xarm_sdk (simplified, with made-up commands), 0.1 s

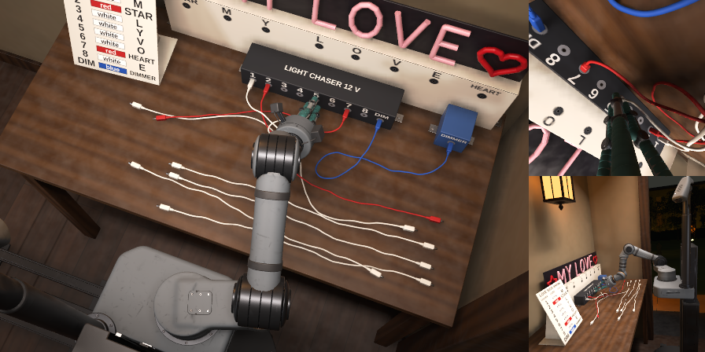R 694 -73 54, 86 -2 -50, -50 1 -86, 16. Base. Camera -74 -238 1522, 34 14 -93, 35 -94 -1
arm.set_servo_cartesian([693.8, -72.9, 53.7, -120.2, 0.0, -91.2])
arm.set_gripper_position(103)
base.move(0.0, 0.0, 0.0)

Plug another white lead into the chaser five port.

arm.set_servo_cartesian([691.3, -73.4, 54.2, -120.4, 0.0, -91.3])
arm.set_gripper_position(56)
base.move(0.0, 0.1, 0.0)
